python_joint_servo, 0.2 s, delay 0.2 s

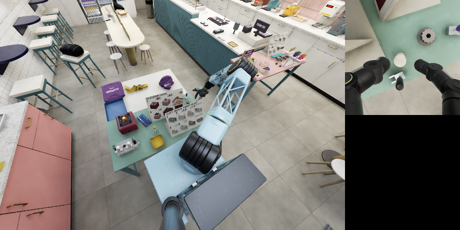R joints 66 75 26 76 -11 40 -17, 605 -503 158, 18 31 -94, 86 -51 0, 39, tips 0 -32 176, 30 124 157, 0 30 178, -30 125 157. Torso joints 866. Base. Camera 0 167 1164, 47 -28 -84, -51 -86 0
arm.servo_j([1.149, 1.310, 0.457, 1.334, -0.184, 0.705, -0.296])
arm.gripper.move(0.039)
arm.move_thumb(0.000, -0.032, 0.176)
arm.move_index(0.030, 0.124, 0.157)
arm.move_middle(0.000, 0.030, 0.178)
arm.move_ring(-0.030, 0.125, 0.157)
torso.move(0.866)
base.move(0.000, 0.000, 0.000)

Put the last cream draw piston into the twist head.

arm.servo_j([1.151, 1.315, 0.452, 1.336, -0.185, 0.694, -0.298])
arm.move_thumb(0.000, -0.033, 0.176)
arm.move_index(0.030, 0.125, 0.157)
